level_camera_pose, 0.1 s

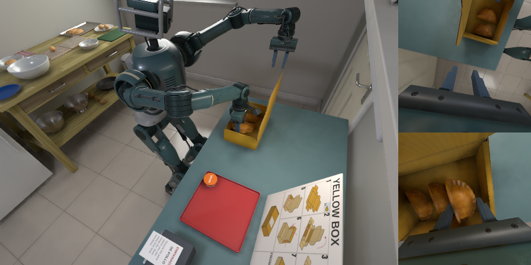R 148 692 671, 7 100 -2, -48 2 -88, 54. L 349 506 899, -6 99 -13, -90 1 44, 34. Base. Camera 755, -5 73 68, 100 7 0
R537673418507600498452502412054 L587627475494599487410501544034 B500500500

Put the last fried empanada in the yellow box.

R537675418506600499452502412053 L587626475
